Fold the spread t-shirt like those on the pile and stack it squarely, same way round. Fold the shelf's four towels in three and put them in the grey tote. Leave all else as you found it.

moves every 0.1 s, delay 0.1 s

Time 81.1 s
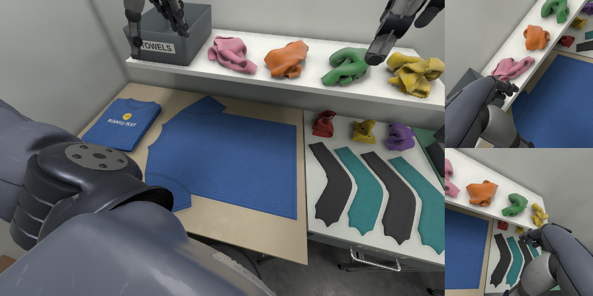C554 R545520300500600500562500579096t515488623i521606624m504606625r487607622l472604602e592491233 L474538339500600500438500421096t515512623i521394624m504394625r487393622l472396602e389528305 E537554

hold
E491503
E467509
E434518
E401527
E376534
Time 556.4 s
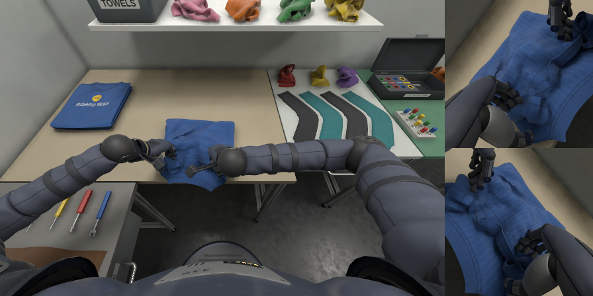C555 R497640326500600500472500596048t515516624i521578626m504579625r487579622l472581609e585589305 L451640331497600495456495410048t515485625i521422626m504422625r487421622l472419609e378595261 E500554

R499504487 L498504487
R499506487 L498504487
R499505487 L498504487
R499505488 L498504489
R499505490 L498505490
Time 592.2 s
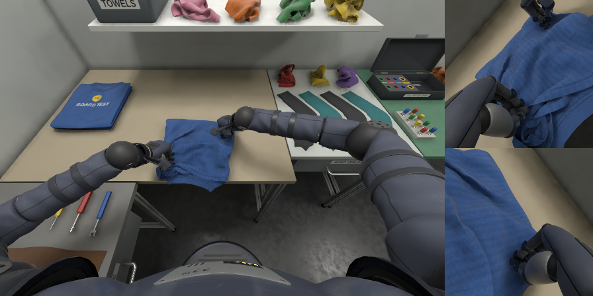C555 R505647368500600500453500588000t513547622i521550625m502547624r487547622l472549609e586580309 L451641333500600500469500405001t515458623i523442626m504442625r487439623l471436610e379598261 E500554

Lt500512501i498493500m500493500l502495499
Ll501497499
Li499498500r500499500
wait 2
L500499501
L500499502
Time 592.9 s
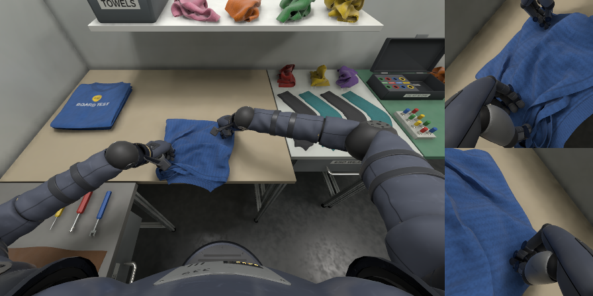C555 R505647368500600500453500588000t513547622i521550625m502547624r487547622l472549609e586580309 L451641333500600500469500405028t515475625i521432626m504432625r488431622l472430609e379598261 E500554

L499499502
L499499502
L499498502
hold
L500501501
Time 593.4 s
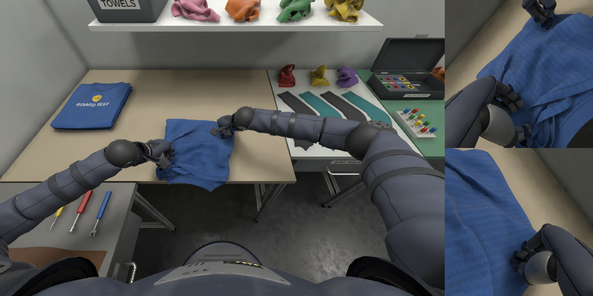C555 R505647368500600500453500588000t513547622i521550625m502547624r487547622l472549609e586580309 L451641334500600500469500405028t515475625i521432626m504432625r488431622l472429609e379598261 E500554

L500504500
L500507500
L500508500
L500507500
L500505500
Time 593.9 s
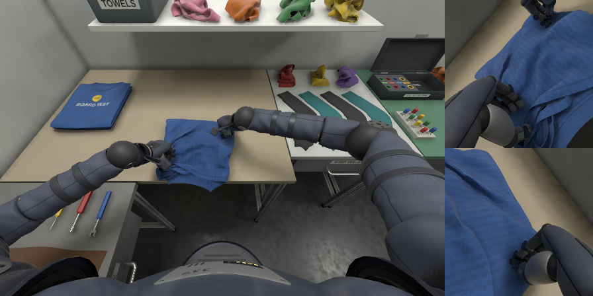C555 R505647368500600500453500588000t513547622i521550625m502547624r487547622l472549609e586580309 L451643334500600500469500405028t515475625i521432626m504432625r488431622l472429609e380598261 E500554

L500503500
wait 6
Lm499500500
hold
Lt499500499
hold
hold
Lm501500500
hold
hold
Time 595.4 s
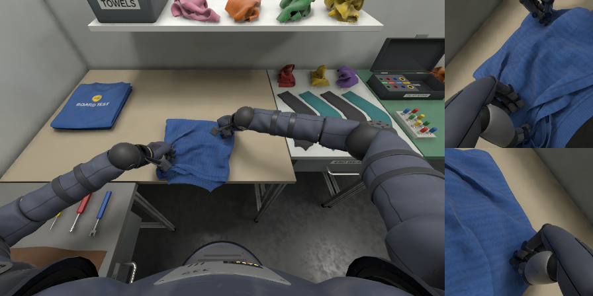C555 R505647368500600500453500588000t513547622i521550625m502547624r487547622l472549609e586580309 L451644334500600500469500405028t515475624i521432626m504432625r488431622l472429609e380599260 E500554

hold
Lt500499501
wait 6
Lt500501500
hold
hold
Lt501500500
Lm499500500
hold
hold
Lt500500499m500500499
hold
hold
hold
Lt500499500i500502500m500499501r500505500l500505500
Lt500491499i500506499m500501500
L500502500t501480495i500512497m501504499r500505500
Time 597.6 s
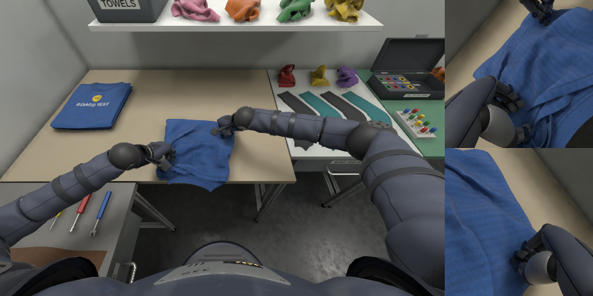C555 R505647368500600500453500588000t513547622i521550625m502547624r487547622l472549609e586580309 L451644334500600500469500405028t515475624i521433626m504431625r488433622l472432609e380599260 E500554

L500503500t503469488i499517494m501509497r500503500l500503500
Lt503472488i499516494m501510497r500503500l500503500
Lt502482492r500503500l500504500
Li500512496m500505499r500504500
Lt502485493i500514495m500505499r500504500l500503500
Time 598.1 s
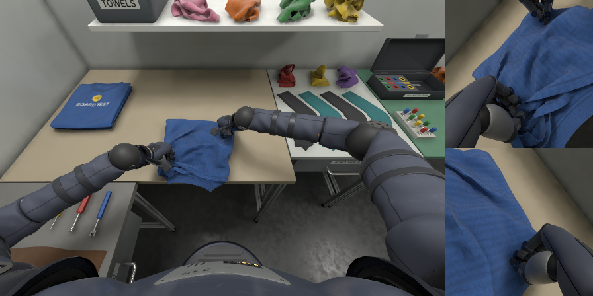C555 R505647368500600500453500588000t513547622i521550625m502547624r487547622l472549609e586580309 L451645334500600500469500405000t516454618i520442623m505440622r488438622l472437609e380599260 E500554

Lt502484492i500515495m500506499r500504500l500503500
Lt502483492i499516495m500507499r500503500l500503500
Li499516494r500503500l501503500
Lt502482491i499517494m500507498r500503500l501503500
Lt503481490i500518493m500508497r500503500l500503500
hold
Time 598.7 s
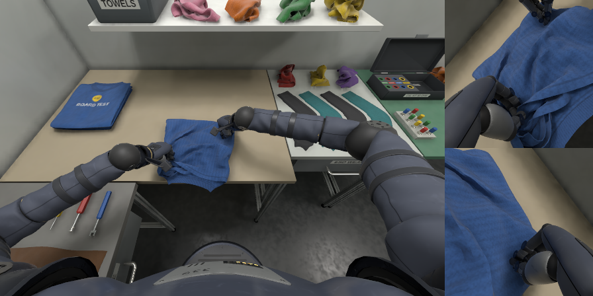C555 R505647368500600500453500588000t513547622i521550625m502547624r487547622l472549609e586580309 L451645334500600500469500405000t516453619i520443625m504442624r488444622l473442609e380599260 E500554

Lt502480490i499518492r500502500l500502500
Li497518492m501506498r500502500l500502500
Lt502481490i497519492
Lm500503499r500502500l500502500
Lt504481490i502520492
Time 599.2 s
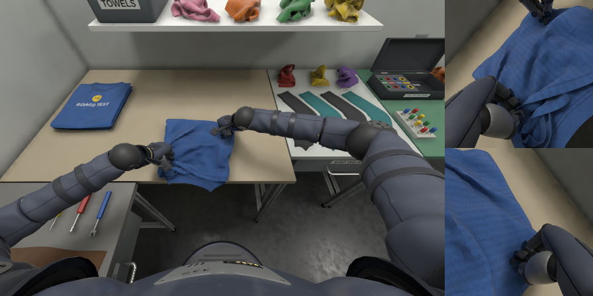C555 R505647368500600500453500588000t513547622i521550625m502547624r487547622l472549609e586580309 L451645334500600500469500405000t515451619i518443625m504448622r488447622l472446609e380599260 E500554

Lm500503499
hold
Lt504480489l500501500
Li502521491m501504499r500501500
L500499500
L500496500
